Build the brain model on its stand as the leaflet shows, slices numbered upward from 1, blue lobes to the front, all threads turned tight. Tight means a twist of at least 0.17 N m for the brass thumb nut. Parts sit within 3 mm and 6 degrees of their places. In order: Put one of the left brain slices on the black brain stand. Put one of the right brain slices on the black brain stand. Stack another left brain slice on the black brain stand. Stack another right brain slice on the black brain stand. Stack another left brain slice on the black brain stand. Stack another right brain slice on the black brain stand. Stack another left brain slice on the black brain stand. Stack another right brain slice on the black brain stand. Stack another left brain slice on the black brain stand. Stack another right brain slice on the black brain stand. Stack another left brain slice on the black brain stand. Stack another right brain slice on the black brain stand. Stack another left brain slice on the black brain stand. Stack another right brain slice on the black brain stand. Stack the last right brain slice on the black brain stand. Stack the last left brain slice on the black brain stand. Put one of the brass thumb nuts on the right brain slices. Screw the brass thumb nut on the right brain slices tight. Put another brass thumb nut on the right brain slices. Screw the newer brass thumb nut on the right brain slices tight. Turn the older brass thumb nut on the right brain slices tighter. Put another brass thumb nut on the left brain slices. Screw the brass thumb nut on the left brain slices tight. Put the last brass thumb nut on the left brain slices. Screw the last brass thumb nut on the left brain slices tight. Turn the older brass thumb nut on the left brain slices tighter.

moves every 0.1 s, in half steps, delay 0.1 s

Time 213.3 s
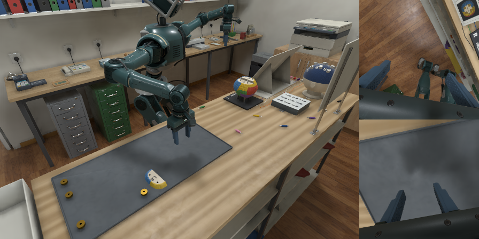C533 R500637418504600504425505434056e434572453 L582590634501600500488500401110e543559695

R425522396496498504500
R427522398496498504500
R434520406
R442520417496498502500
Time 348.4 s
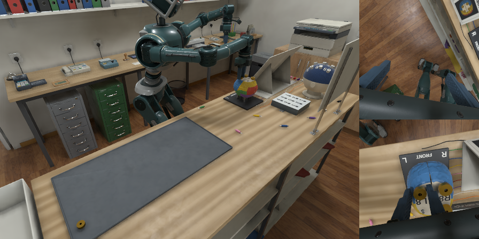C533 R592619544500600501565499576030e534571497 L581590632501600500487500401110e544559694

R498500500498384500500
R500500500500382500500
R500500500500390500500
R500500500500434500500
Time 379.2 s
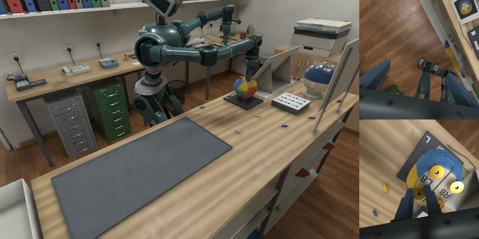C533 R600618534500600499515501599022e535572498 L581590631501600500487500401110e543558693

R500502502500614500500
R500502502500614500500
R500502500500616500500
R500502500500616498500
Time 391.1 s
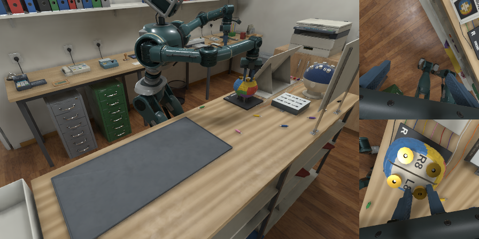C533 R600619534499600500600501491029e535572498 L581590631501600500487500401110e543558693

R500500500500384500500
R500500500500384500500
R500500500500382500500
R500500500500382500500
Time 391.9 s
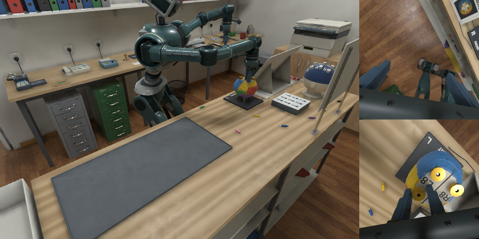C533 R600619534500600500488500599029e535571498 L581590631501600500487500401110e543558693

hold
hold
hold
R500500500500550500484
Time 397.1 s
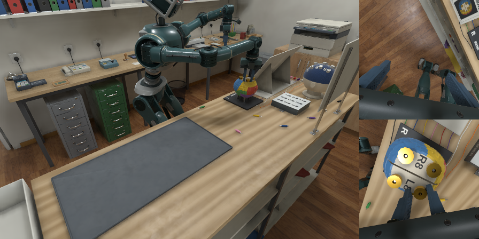C533 R600620534500600500600500491029e535572498 L581590631501600500487500401110e543559693

R500500500500382500500
R500500500500382500500
R500500500500384500500
R500500500498384500500
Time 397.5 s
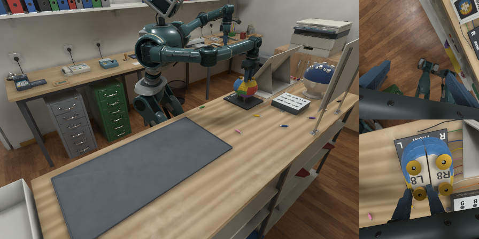C533 R600620535500600500569500572029e535572498 L581590631501600500487500401110e543559693

R500500498498384500500
R500500500500384502500
R500500500500390502500
R500500500500432500500
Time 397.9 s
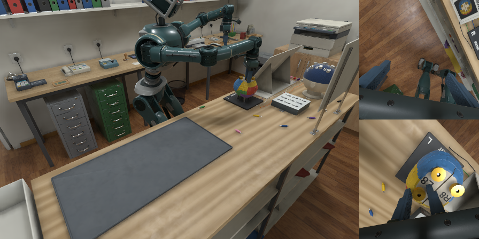C533 R600620534500600500488500599029e535571498 L581590631501600500487500401110e543559693

R500500500500478500500
hold
hold
R500500500500550500484
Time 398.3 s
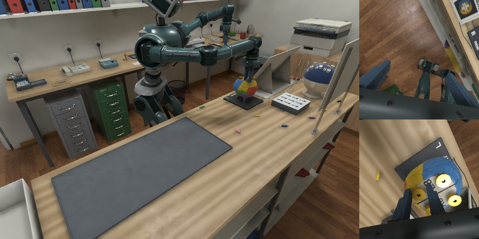C533 R600620534500600500469500595029e535571498 L581590631501600500487500401110e543559693

R500500500500600500500
R500500500500616500500
R498500502500616500500
R498500500500616500500
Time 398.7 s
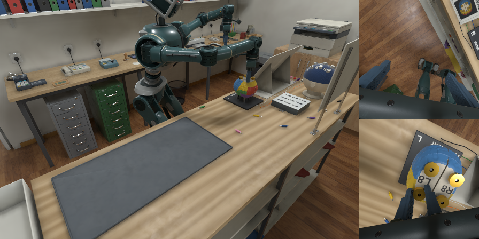C533 R600620534500600500538500593022e535571498 L581590631501600500487500401110e543559693

R498500500500616500500
R498500500500618500500e500508498
R498500500500618500500
R498500498500616500500
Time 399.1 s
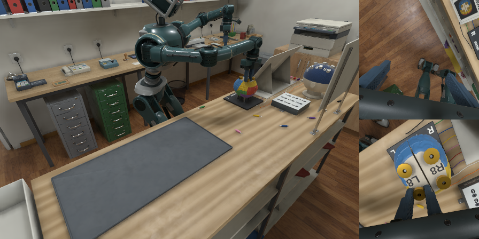C533 R600620535499600500596501528022e535572499 L581590631501600500487500401110e543558693

R496500498500618500500
R496500498500618500500
R496500498500616500500
R494500498500616500500
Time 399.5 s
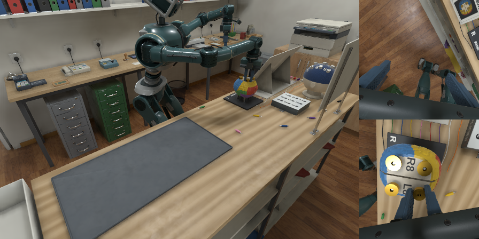C533 R601620535500600501582501443022e535573498 L581591631500600500487500401110e543558693

R494500500500616500500
R494500500500618502500
R494500500500618502500
R494500500500616502500
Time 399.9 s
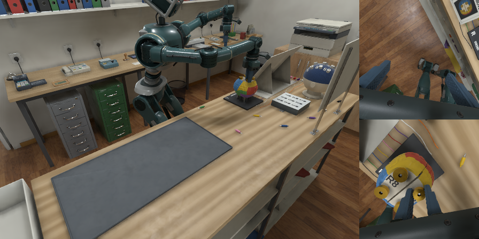C533 R601620534501600500506500400022e535573498 L581590631500600500487500401110e543558693

R492500502500616502500
R494500502502616502500e500512500 Le500500500
R494500502502616500500
R494500504502618500500
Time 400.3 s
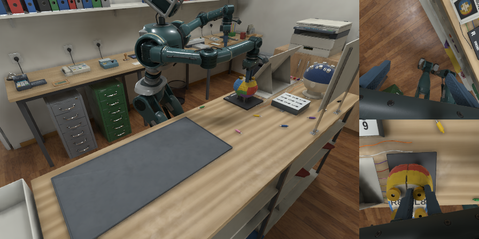C533 R601620534501600500426500433022e535574498 L581590631501600500487500401110e543558693

R494500504502616500500
R494500504502616500500
R496500504502616500500
R496500504502616500500
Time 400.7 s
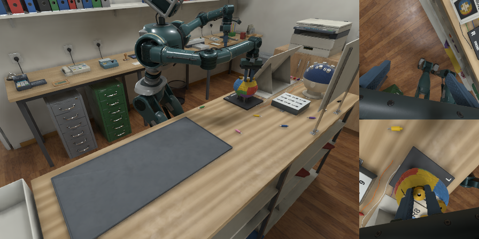C533 R600620534501600499401501516022e535575498 L581590631501600500487500401110e543558693

R498500504502608500500
R498500504502566500500
R498500504502524500500
hold
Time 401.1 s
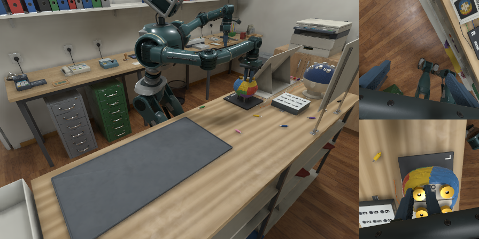C533 R600620534500600499430501571022e535576499 L581590631501600500487500401110e543558693

hold
R498500504502448500510
R498500504502398500507
R500500502500382500500
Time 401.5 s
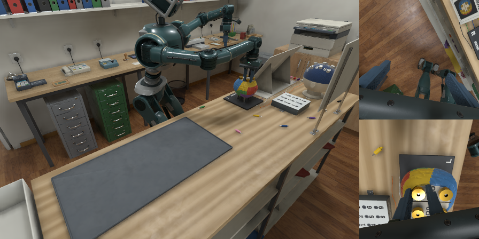C533 R600620535500600500414500551031e535576499 L581590631501600500487500401110e543558693

R500500500500384500500
R500500500500384500500
R500500498500382500500
R500500498500384500500
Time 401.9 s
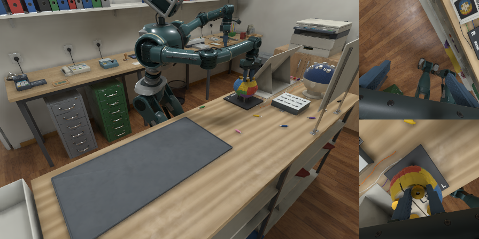C533 R600620535500600500407500465029e535575498 L581590631501600500487500401110e543558693

R500500500500384500500
R500500500500384500500
R500500500500384500500
R500500500500382500500
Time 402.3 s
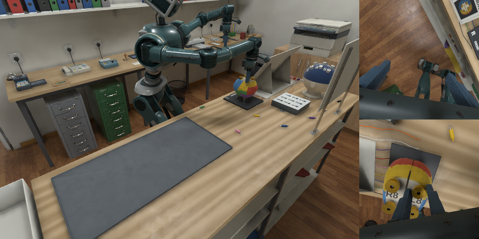C533 R600620534500600500469500405029e535574498 L581590631501600500487500401110e543558693

R500500500500382500500
R500500500500384500500
R500500500500384500500
R502500500500382500500
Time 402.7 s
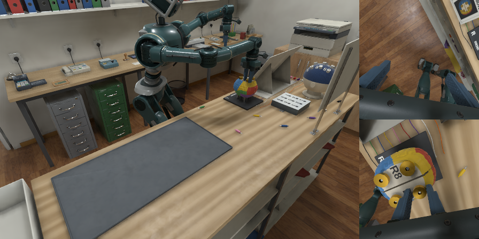C533 R600620534500600500555500416029e535573498 L581590631501600500487500401110e543558693

R500500500500382500500
R500500500500384500500
R500500500500384500500
R500500502500382500500
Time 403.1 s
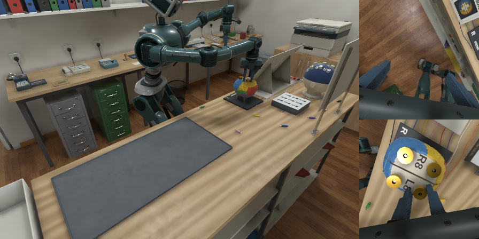C533 R600620534500600500600500491029e535572498 L581590631501600500487500401110e543558693

R500500500500382500500
R500500500500384500500
R500500500500384500500
R500500500498384500500
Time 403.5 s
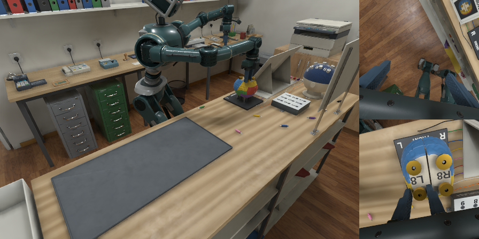C533 R600620535500600500569500572029e535572498 L581590631501600500487500401110e543558693

R500500498498384500500
R500500500500384502500
R500500500500392502500
R500500500500432500500
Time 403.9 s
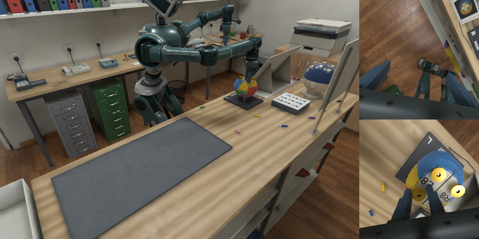C533 R600620534500600500488500599029e535571498 L581590631501600500487500401110e543558693

R500500500500476500500
hold
hold
R500500500500550500471
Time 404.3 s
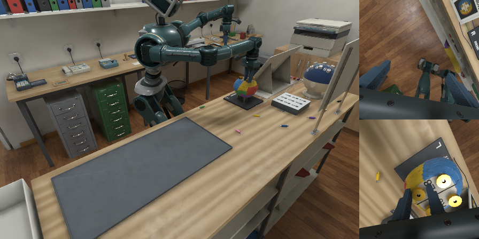C533 R600620534500600500468500595029e535571498 L581590631501600500487500401110e543558693

R500500500500598500500
R500500500500614500500
R500500502500616500500e500510500
R500500500500614498500
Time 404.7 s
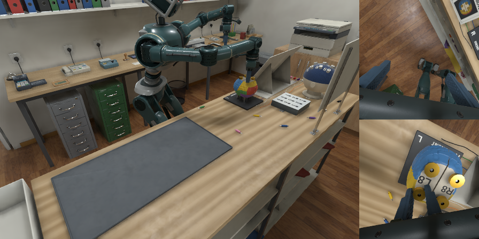C533 R600620534499600500537500593022e535571498 L581590631501600500487500401110e543558693

R498500500500614500500
R498500500500616500500
R498500498500616500500
R498500498500616500500
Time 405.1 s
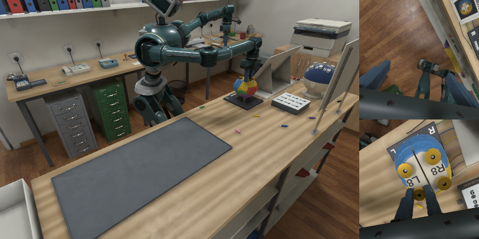C533 R600620535500600500595500531022e535573498 L581590631501600500487500401110e543558693

R496500498500616500500
R496500498500614500500
R496500498500616500500
R494500498500616500500
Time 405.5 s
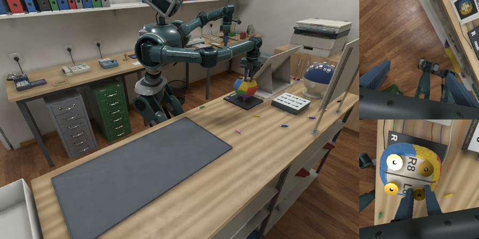C533 R601620535500600500584500446022e535573498 L581590631500600500487500401110e543558693

R494500500500616500500
R494500500500616502500
R494500500502616502500
R494500500502616502500
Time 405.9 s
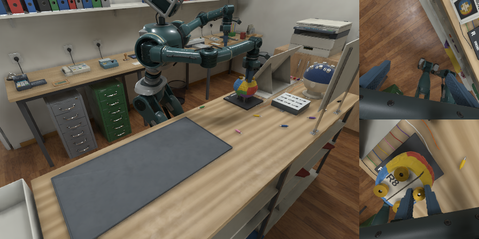C533 R601620534501600500512500401022e535573498 L581590631500600500487500401110e543558693

R494500502502614502500
R494500502500614500500
R494500502502616500500
R494500502502616500500
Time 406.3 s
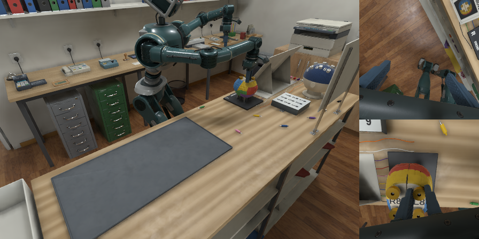C533 R601620534501600500432500427022e535574498 L581590631500600500487500401110e543558693

R494500504502612500500
R494500504502594500500
R496502504502576500500
R496502504502568500500
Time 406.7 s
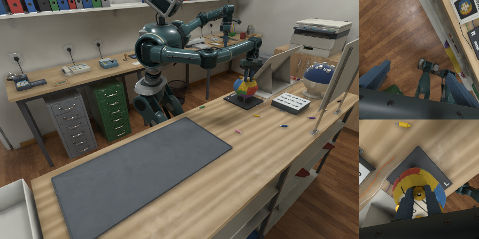C533 R600620534501600499400501495022e535574498 L581590631501600500487500401110e543558693

R496500504502566500500e502510502
R496500504502564500500
R496500504502564500500
R498500504502564500500
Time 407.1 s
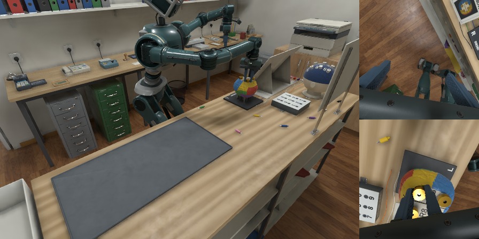C533 R600620534501600499410501543022e535576498 L581590631500600500487500401110e543559693

R498500504502560500500
R498500504502538500500
hold
R498500502500506500500
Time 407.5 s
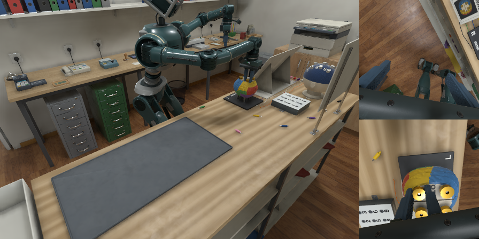C533 R600620534500600500429501570023e535576498 L581590631501600500487500401110e543559693

hold
hold
R500500500500500500500
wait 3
R500500500500500500510
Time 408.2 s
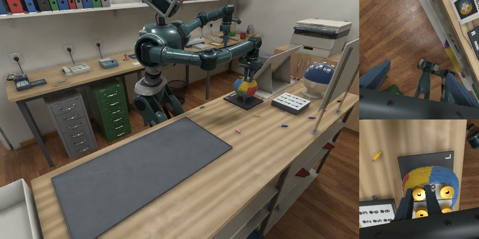C533 R600620534501600499429501571023e535576499 L581590631501600500487500401110e543559693

hold
hold
hold
hold
R498496502500480500500
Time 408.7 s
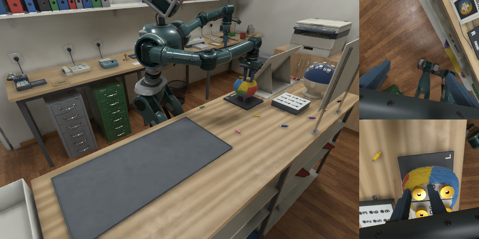C533 R600620534501600500429501571033e535576499 L581590631501600500487500401110e543559693

R498494502500454500500
R498492500500438500500
R500490500500432502500
R500488500500430502500
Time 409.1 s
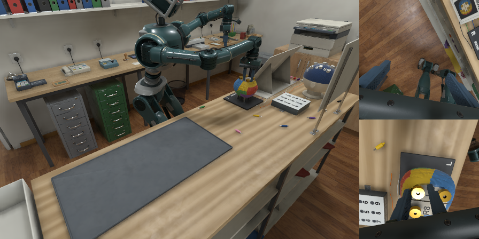C533 R600619534501600500411501547033e535575498 L581590631501600500487500401110e543559693

R500488500500430500500
R498490500500428500500
R498494504500424500500
R494496508500414500500
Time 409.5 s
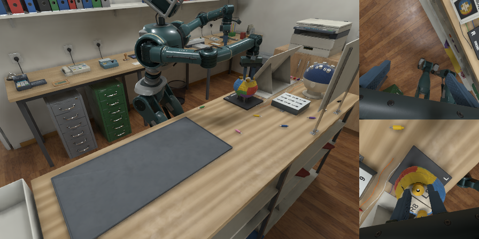C533 R600617534500600500400500494033e535573498 L581590631501600500487500401110e543559693

R492498512500404500500
R490500512500400500500
R488500514500396500500
R488500512500396500500
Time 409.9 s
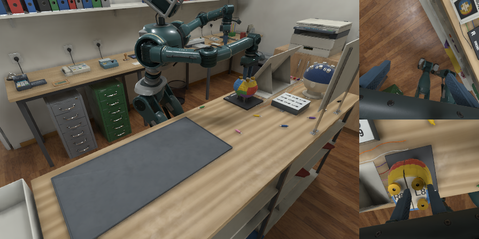C533 R598616537500600500428500430033e535573498 L581590631501600500487500401110e543559693

R490500512500396500500
R490500512500396500500
R488500514500394500500
R488500514500394500500
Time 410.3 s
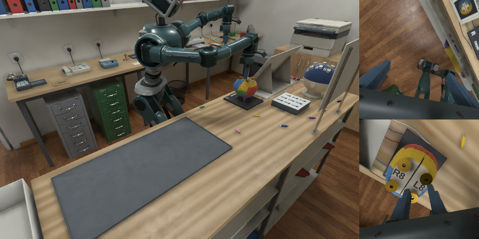C533 R596616540500600500501500400033e535572498 L581590631501600500487500401110e543559693

R490500514500396500500
R490500514500398500500
R488500514500398502500
R490502510500406502500
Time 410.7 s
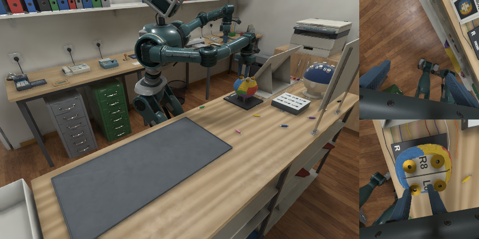C533 R593616543500600500572500431033e534572497 L581590631501600500487500401110e543559693

R496504506500416500500
R498506502500424500500
R500508500500428500500
R500510500500430500500
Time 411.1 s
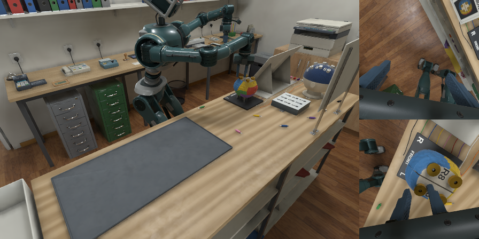C533 R592617544500600500600500491033e535572498 L581590631501600500487500401110e543559693

R500510498500430500500
R500508498500430500500
R500508500500430500500
R500508502500434502500
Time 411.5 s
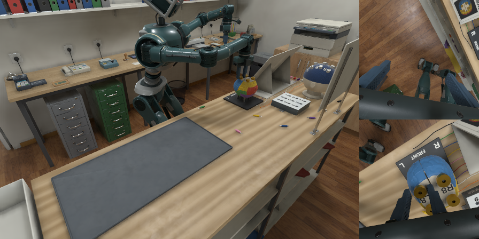C533 R592619544500600500590500543033e534572497 L581590631501600500487500401110e543559693

R500508500500442502500
R500504500500464500500
R500502500500486500500
hold
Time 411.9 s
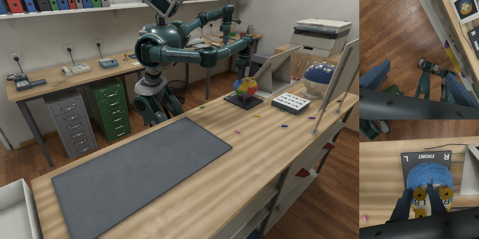C533 R592620544500600500565500576033e534573497 L581590631501600500487500401110e543559693

hold
R498502500500546500467
R498502500500594500500e498510498
R502502500500608500500
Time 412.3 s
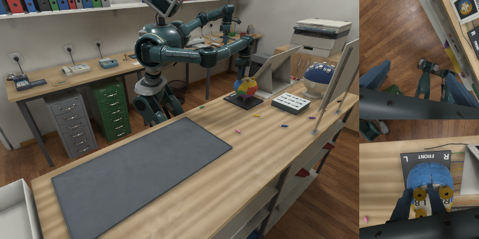C533 R592620544500600500574500567031e534573497 L581590631501600500487500401110e543559693

R500502498500608502500
R498502496500610500500
R496502496500610500500
R496502496500608502500
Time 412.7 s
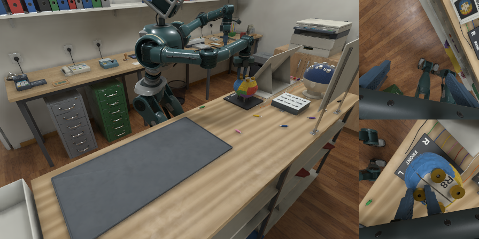C533 R593620545500600500600500491022e535574498 L581590631500600500487500401110e543559693

R494502498500608502500
R494502498500610502500
R492502498500610502500
R492502498500608502500
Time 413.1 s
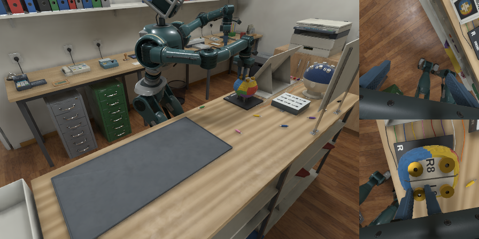C533 R593620544501600501561500421022e535574497 L581590631500600500487500401110e543559693

R492502500500608502500
R492502500500610502500
R490502502500606502500e500516502
R490502502502590502500e500516500
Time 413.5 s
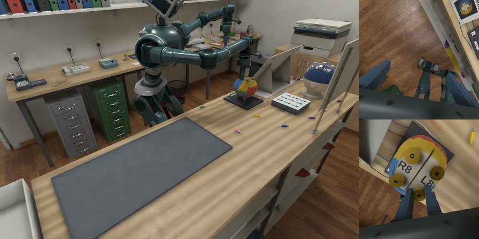C533 R593620544501600500482500402022e534575497 L581590631500600500487500401110e543559693

R492502504502572502500e500506500
R492502504502566502500
R492502504502564502500
R492502506502564500500
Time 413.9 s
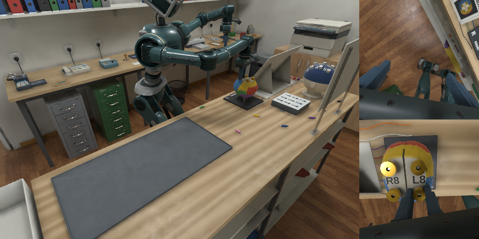C533 R593620544501600500429500429022e534577498 L581591631500600500487500401110e543559693

R492502506502564500500
R494502506502564502500
R494502506502558502500
R494502506502536500500
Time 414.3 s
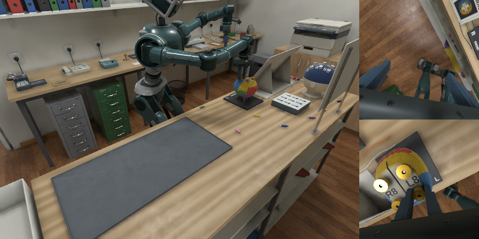C533 R593620543501600499404500470022e534577498 L581590631501600500487500401110e543559693

R496502504502516500500
hold
hold
R500500500500500500500
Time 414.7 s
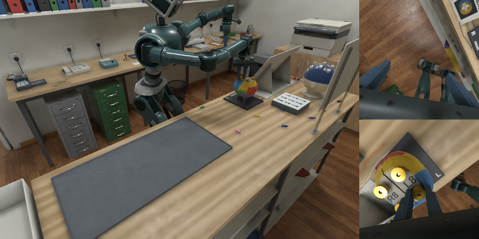C533 R593620544501600499401501485023e534577497 L581590631501600500487500401110e543559693

hold
hold
hold
R500500500500500500513
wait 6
